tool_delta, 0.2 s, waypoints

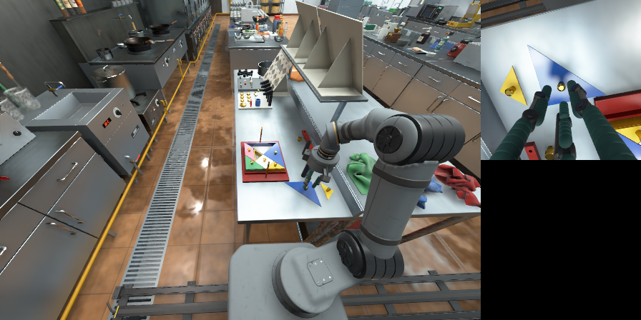R 319 630 412, 0 100 -1, -85 0 -53, 33. Base. Camera 1511, 0 75 66, 100 0 0

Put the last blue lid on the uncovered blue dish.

R500500499500500500500 B500500500
